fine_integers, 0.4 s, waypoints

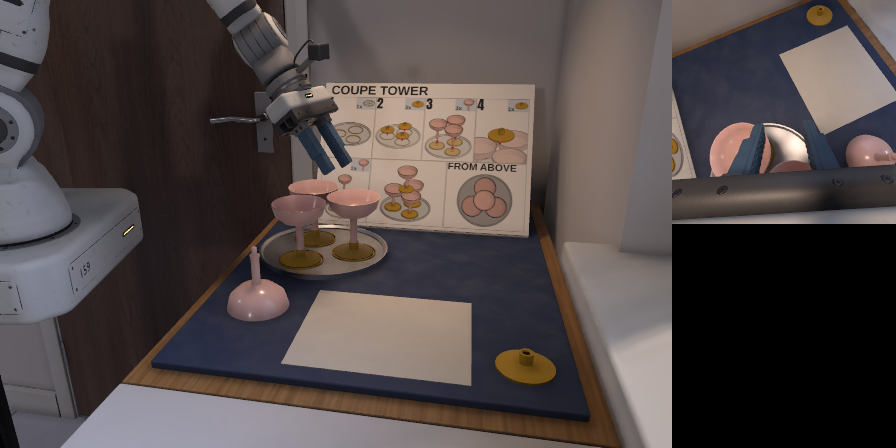R 525 102 199, 53 -30 -79, -50 -87 0, 40. Camera 582 -761 422, -6 93 -35, 100 6 -2
52479,10157,19922,27344,-7298,9260,3978

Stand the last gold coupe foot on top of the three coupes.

63349,-2776,19537,28580,-7343,6721,3978
